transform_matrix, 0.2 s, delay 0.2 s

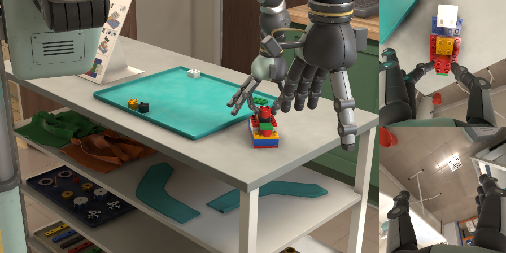R 383 -551 345, 0 0 -100, 0 100 0, 126, tips 0 -75 145, 23 74 147, 0 74 147, -23 74 147. L 577 82 92, -6 3 -100, 96 -26 -6, 26, tips 0 23 145, 23 -88 140, 0 -21 146, -23 -82 144. Base. Camera -42 -1297 702, 26 88 -40, 96 -29 -1
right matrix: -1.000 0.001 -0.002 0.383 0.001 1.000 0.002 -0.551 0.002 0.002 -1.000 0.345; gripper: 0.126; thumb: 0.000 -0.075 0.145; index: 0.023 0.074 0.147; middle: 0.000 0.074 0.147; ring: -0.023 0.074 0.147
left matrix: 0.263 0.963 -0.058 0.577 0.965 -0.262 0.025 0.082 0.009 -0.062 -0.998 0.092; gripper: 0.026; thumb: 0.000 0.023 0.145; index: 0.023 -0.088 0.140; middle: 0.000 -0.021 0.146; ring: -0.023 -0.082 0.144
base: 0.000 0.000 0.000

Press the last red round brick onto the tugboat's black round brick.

left matrix: 0.264 0.963 -0.058 0.576 0.965 -0.262 0.026 0.082 0.009 -0.063 -0.998 0.080; gripper: 0.009; thumb: 0.000 -0.003 0.133; middle: 0.000 0.018 0.126; ring: -0.023 -0.080 0.144
